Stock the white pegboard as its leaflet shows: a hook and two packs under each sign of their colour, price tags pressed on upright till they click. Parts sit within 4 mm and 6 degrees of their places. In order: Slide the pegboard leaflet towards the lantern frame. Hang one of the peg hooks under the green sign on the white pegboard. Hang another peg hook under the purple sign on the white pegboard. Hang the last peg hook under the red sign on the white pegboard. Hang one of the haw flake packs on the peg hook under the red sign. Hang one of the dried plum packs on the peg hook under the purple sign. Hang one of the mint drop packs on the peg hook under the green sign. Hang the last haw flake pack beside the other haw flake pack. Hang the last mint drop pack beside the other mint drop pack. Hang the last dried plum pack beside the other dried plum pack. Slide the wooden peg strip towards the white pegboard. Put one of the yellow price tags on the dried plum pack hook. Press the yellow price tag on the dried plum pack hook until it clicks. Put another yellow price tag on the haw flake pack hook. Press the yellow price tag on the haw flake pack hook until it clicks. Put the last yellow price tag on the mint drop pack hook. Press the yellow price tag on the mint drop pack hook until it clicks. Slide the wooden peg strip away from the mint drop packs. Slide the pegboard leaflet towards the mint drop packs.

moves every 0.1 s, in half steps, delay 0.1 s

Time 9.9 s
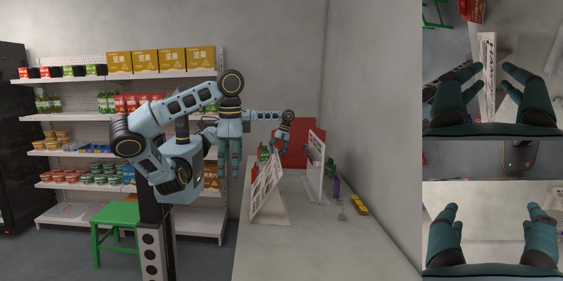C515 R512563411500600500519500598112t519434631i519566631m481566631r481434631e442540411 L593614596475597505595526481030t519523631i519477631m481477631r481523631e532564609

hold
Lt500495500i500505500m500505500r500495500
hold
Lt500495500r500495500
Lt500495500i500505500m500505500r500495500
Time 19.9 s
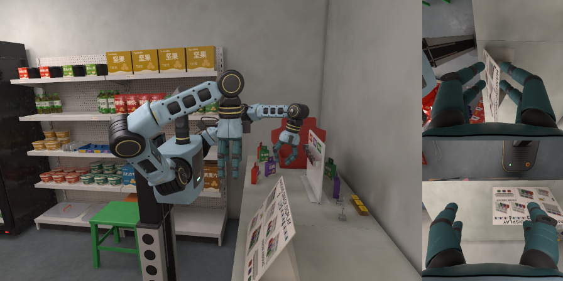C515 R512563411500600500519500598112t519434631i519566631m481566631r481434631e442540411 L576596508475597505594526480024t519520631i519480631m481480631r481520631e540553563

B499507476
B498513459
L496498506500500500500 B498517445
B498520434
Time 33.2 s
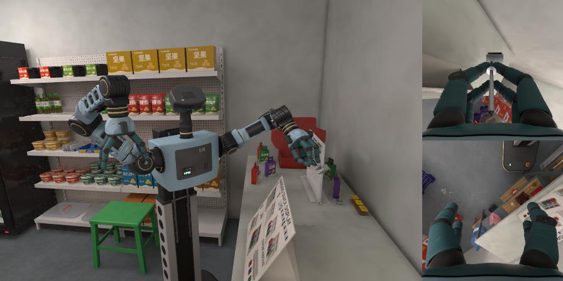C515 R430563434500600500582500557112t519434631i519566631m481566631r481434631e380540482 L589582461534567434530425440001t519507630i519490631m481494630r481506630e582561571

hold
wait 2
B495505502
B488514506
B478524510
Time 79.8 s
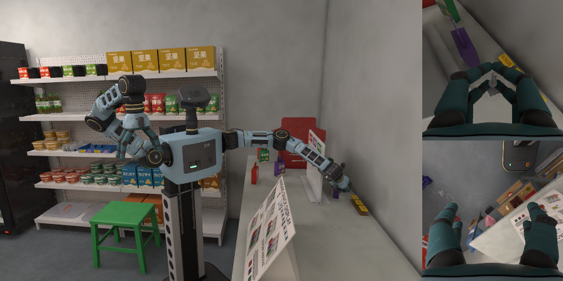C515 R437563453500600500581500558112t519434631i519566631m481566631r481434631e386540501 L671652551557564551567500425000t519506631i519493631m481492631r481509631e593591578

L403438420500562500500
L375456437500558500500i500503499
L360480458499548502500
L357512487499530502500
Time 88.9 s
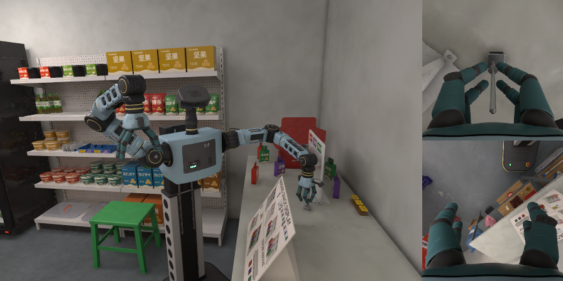C515 R437563453500600500581500559112t519434631i519566631m481566631r481434631e386540500 L621666548501600500418501443013t519513631i519484631m481485631r481515631e588590614

Lt500495500i500504500m500505500r500495500
Lt500495500i500504500m500505500r500495500
Lt500499500i500502500m500505500r500495500
Lt500499500i500501500m500501500r500499500
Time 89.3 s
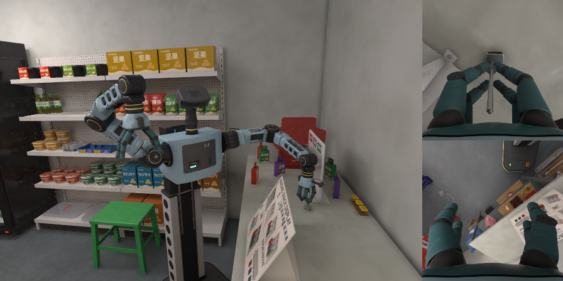C515 R437563453500600500581500559112t519434631i519566631m481566631r481434631e386540500 L621666548501600500418501443003t519508631i519488631m481491631r481508631e588590614

Lt500496498i500505498m500504498r500496498
hold
Lt500495498i500506498m500505498r500495498
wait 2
L497474501t500495498i500509497m500506497r500494497
L495450497499500502500t500494498m500507497r500493497
L479426481
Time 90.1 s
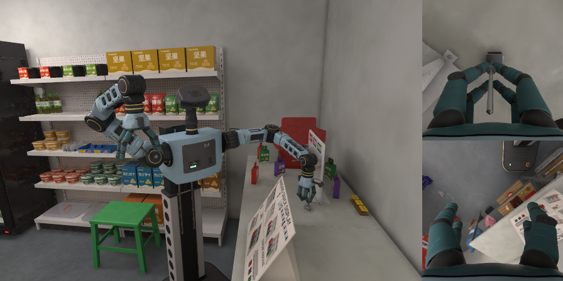C515 R437563453500600500581500559112t519434631i519566631m481566631r481434631e386540500 L621666548501600500418501443001t519506631i519489631m481493631r481506631e588590614

L462414462499498502500
L447404444498496503500i500509496
L441396434496490507500
L443392430494486510500
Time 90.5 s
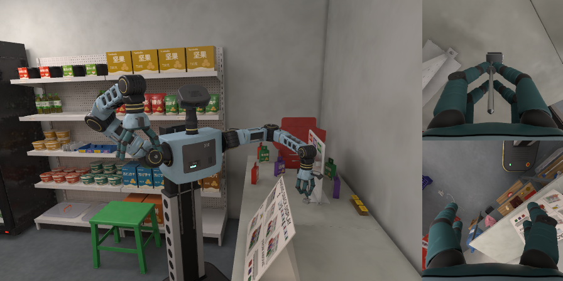C515 R437563453500600500581500558112t519434631i519566631m481566631r481434631e386540500 L616652543500600499418499442001t519506631i519489631m481494630r481506630e588589614

L451390432490482513500
L462394441489480515500e508466466
L474404450487480515500e505466471
L484420463488482514500
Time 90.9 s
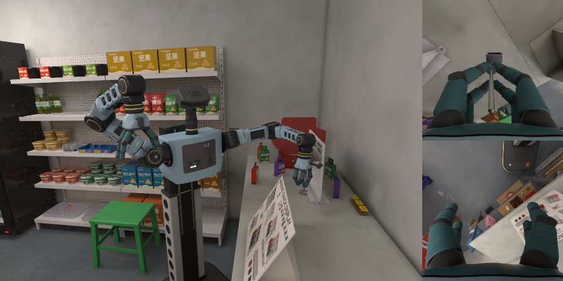C515 R437563453500600500581500559112t519434631i519566631m481566631r481434631e386540500 L608634531494600494424492435000t519506631i519489631m481494630r481506630e590584608

L491436472490484510500
L497454482493488508500
L497468489494492506500
hold
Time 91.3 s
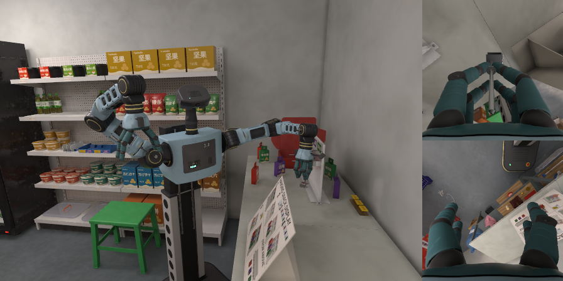C515 R437563453500600500581500559112t519434631i519566631m481566631r481434631e386540501 L605622525488598487432483429000t519506631i519489631m481494630r481506630e590580605

L498492499
hold
hold
hold
B498498504
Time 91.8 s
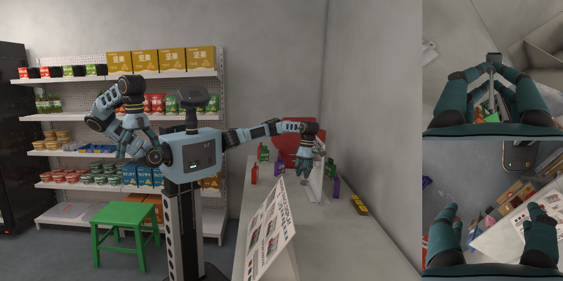C515 R437563453500600500581500559112t519434631i519566631m481566631r481434631e386540500 L606620525487598486434480428000t519506631i519489631m481494630r481506630e590579605

B494493517
B488487536
B483480552
B479476562
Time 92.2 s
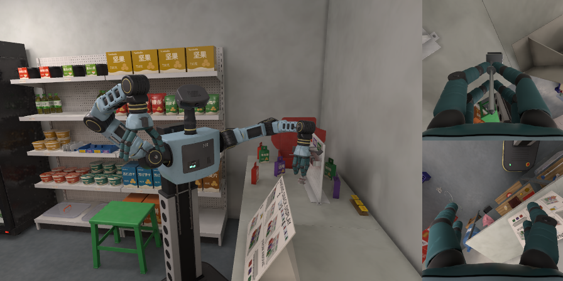C515 R440563452499600500578500562112t519434631i519566631m481566631r481434631e386540497 L605621532487598485437480425000t519506631i519489631m481494630r481506630e585580611

B478474565
B479476562
B483480551
B488486536
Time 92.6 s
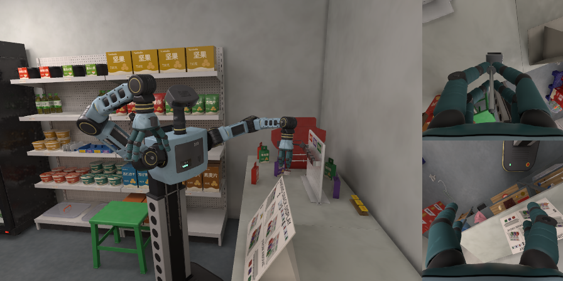C515 R447563449500600500564500577112t519434631i519566631m481566631r481434631e387540485 L593620560491598483453480414000t519506631i519489631m481494630r481506630e562580632

B494493518
B494496513
B489494524
B481489542
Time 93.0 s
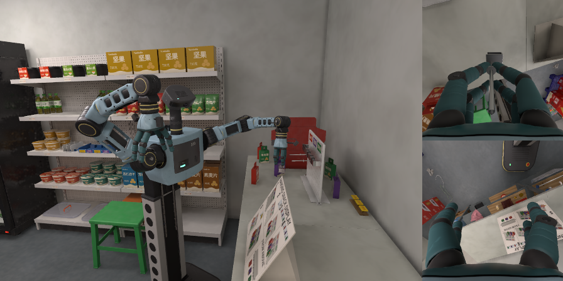C515 R450564448500600500560500580112t519434631i519566631m481566631r481434631e388540479 L590620567492598482458481411000t519506631i519489631m481494630r481506630e552579639

B476484556
B472482563
B472481564
B475484557
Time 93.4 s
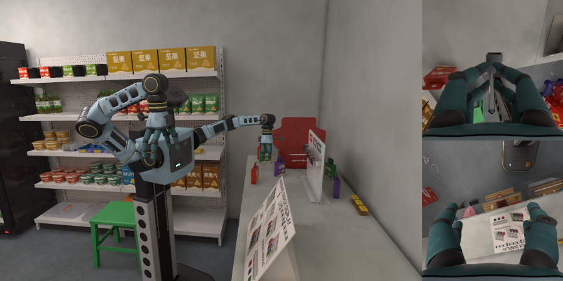C515 R457563453500600500546500589112t519434631i519566631m481566631r481434631e390540473 L574620593495598481473480406000t519506631i519489631m481494630r481506630e529580655

B481488543
B489493525
hold
hold
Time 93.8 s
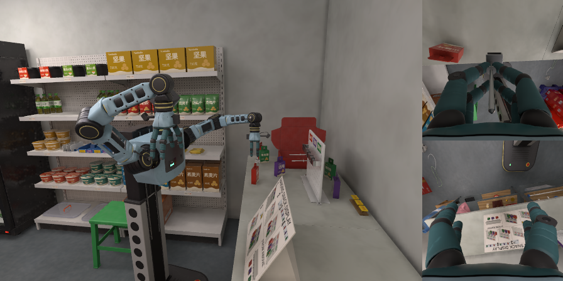C515 R461563455500600500536500593112t519434631i519566631m481566631r481434631e393540467 L563620607497598481483480403000t519506631i519489631m481494630r481506630e507579666

hold
hold
hold
hold
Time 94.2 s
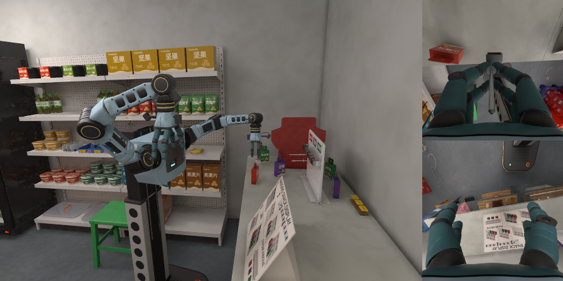C515 R462563455500600500536500593112t519434631i519566631m481566631r481434631e393540467 L564621607497598481484480403000t519506631i519489631m481494630r481506630e507579666

hold
hold
hold
L511488508491490500500
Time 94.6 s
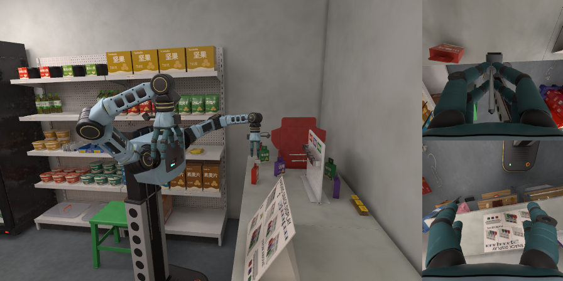C515 R462563455500600500536500593112t519434631i519566631m481566631r481434631e393540467 L563620607497598481484480403000t519506631i519489631m481494630r481506630e507579666

L526474516480480501500
L548462528470466502500
L565458535460456500500
L580458538453448497500
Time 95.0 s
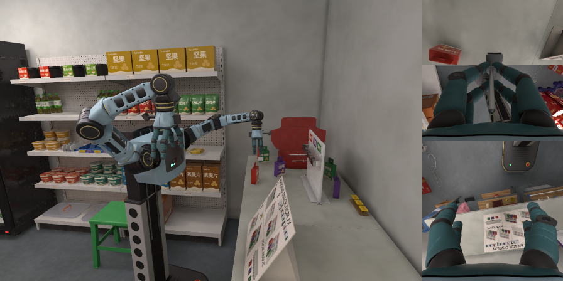C515 R461563455500600500536500593112t519434631i519566631m481566631r481434631e393540467 L569616609499595469496469405000t519506631i519489631m481494630r481506630e506580666

L588460541451442491500
L592462541449440488500
L593468543449440483500
L595472542451440478500
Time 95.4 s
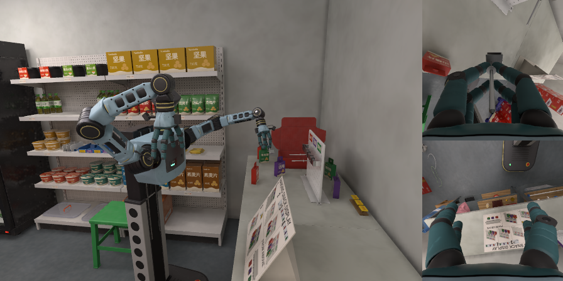C515 R462563455500600500536500593112t519434631i519566631m481566631r481434631e393540467 L585610615516582446524443421000t519506631i519489631m481494630r481506630e505582668

L595474542453440474500
L597478541455438469500
L596482539458438465500
L595486537461438462500
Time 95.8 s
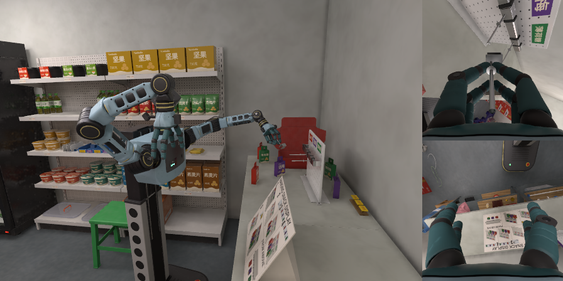C515 R462563455500600500536500593112t519434631i519566631m481566631r481434631e393540467 L602605622547562437537421450000t519506631i519489631m481494630r481506630e503585670

L595492537463440458500
L593498534466440455500
L592506532469440453500
L584512529477442454500
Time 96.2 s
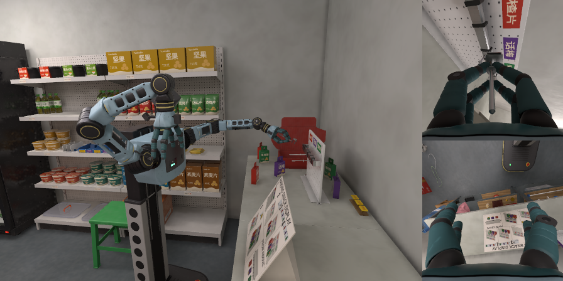C515 R462563455500600500536500593112t519434631i519566631m481566631r481434631e393540467 L620604628578534448529406481000t519506631i519489631m481494630r481506630e501588671

L575520525483448457500
Re500500500 L560524521487456462500e540512469
L548528516491464469500
L533528512493474477500
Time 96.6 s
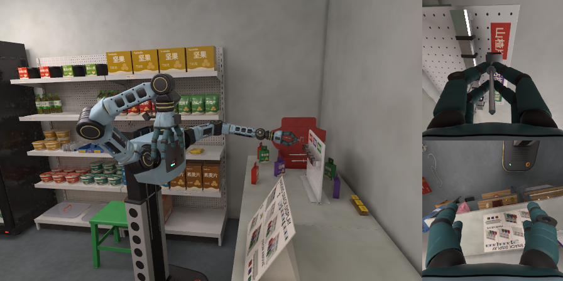C515 R462563455500600500536500593112t519434631i519566631m481566631r481434631e393540467 L632606632594512468511401496000t519506631i519489631m481494630r481506630e506589668

L519522506496482484500
L508514503
hold
hold
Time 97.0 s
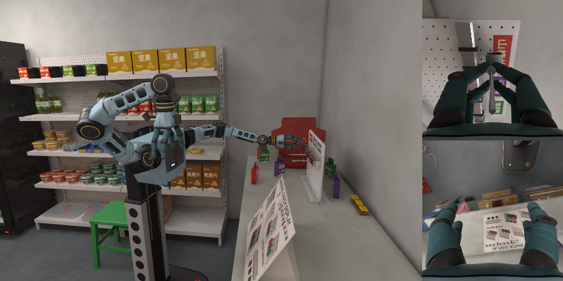C515 R462563455500600500536500593112t519434631i519566631m481566631r481434631e393540467 L637610634598500480500400500000t519506631i519489631m481494630r481506630e510592664

hold
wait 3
L504508496500496496500
L511518495498496492500
L511520495498496492500
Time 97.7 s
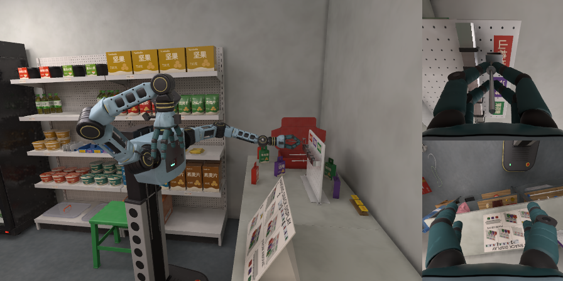C515 R462563455500600500536500593112t519434631i519566631m481566631r481434631e393540467 L637611634598500481500400500000t519506631i519489631m481494630r481506630e511592663

hold
hold
hold
hold
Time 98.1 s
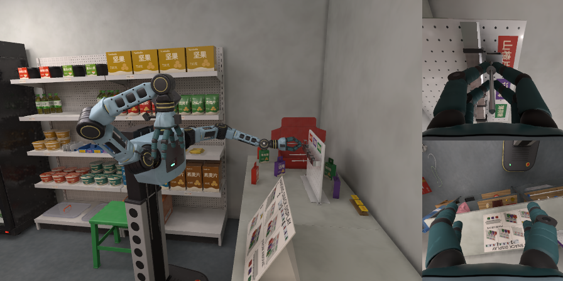C515 R462563455500600500536500593112t519434631i519566631m481566631r481434631e393540467 L639614634598496483497400501000t519506631i519489631m481494630r481506630e513594661

hold
L496498500
L496500500498500501500
L496502500
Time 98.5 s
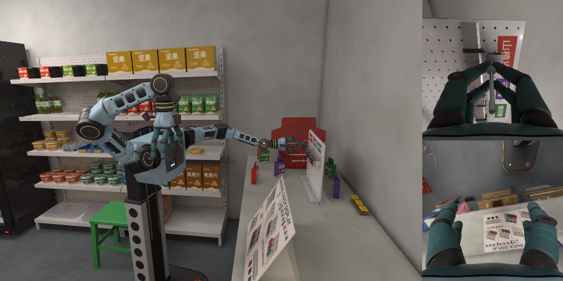C515 R462563455500600500536500593112t519434631i519566631m481566631r481434631e393540467 L639613634598496483497400501000t519506631i519489631m481494630r481506630e513594661

L496506500
L496508500
L497510499
L499510498
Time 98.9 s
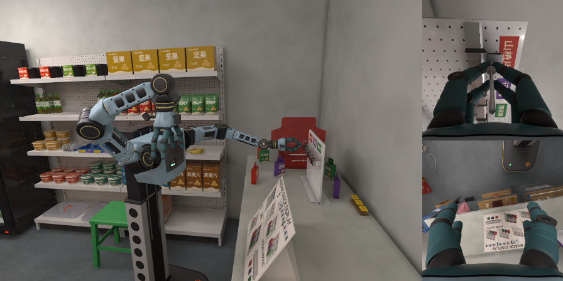C515 R462563455500600500536500593112t519434631i519566631m481566631r481434631e393540467 L638615634598497483497400502000t519506631i519489631m481494630r481506630e513594661

L501508497
L502508499
L500510500
L498516501
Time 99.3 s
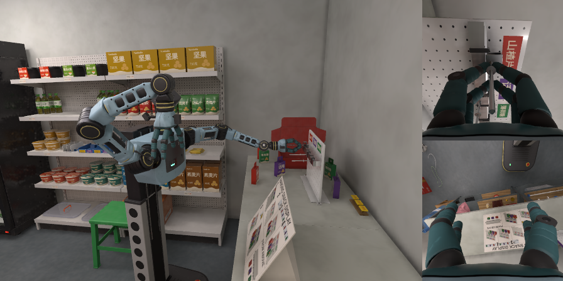C515 R462563455500600500536500593112t519434631i519566631m481566631r481434631e393540467 L639616634598497483497400502000t519506631i519489631m481494630r481506630e513595660

L496524500
L495528498
L495528498
L496520500
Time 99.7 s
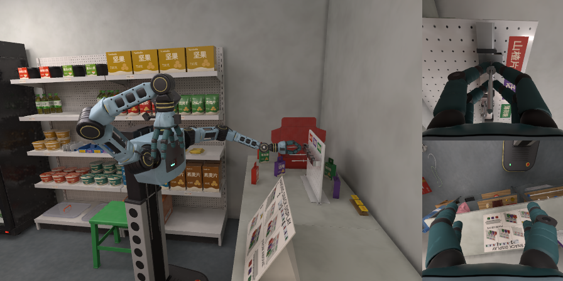C515 R462563455500600500536500593112t519434631i519566631m481566631r481434631e393540467 L639620634598497483497400502000t519506631i519489631m481494630r481506630e514597659

hold
hold
hold
Lt500496498i500507497m500505498r500495498
Lt500499499i500502499m500502499r500498499
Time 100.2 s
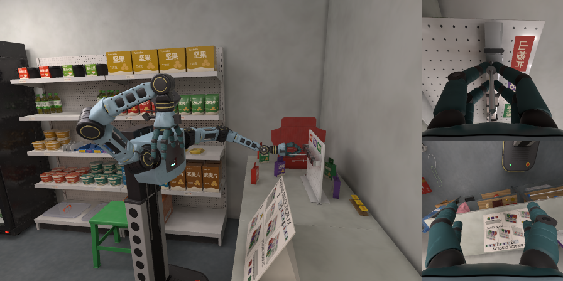C515 R462563455500600500536500593112t519434631i519566631m481566631r481434631e393540467 L639623634598497483497400502000t519506631i519489631m481494630r481506630e514598659

Lt500501500i500499500m500499500r500501500
Lt500503500i500497500m500497500r500503500
Lt500505500i500495500m500495500r500505500
Lt500515499i500486499m500488500r500512500
Lt500512500i500488500
Li500493500m500491500r500509500
